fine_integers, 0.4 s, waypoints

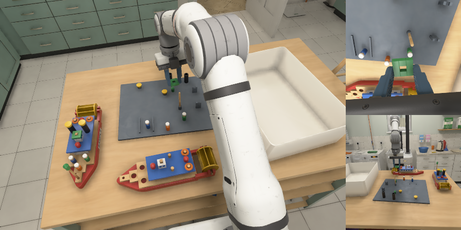R 663 63 206, -19 -3 -98, 13 -99 1, 33. Base. Camera 49 156 796, 60 -8 -79, -18 -98 -5
66340,6294,20573,31022,1995,-3012,3295,0,0,0

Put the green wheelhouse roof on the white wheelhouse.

51890,11475,18509,31144,1099,-3145,2006,13,1,0
